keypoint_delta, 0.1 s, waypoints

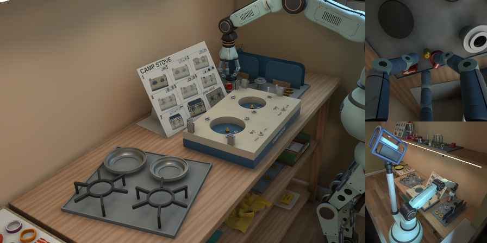R 192 826 1913, 0 100 0, 6 0 -100, 28, tips 0 -22 147, 19 11 147, -19 11 146. Base. Camera 1714, -2 49 87, 100 4 0

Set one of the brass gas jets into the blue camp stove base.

R500525500501500505499500495t500500501i500501501m500501501 B500500500
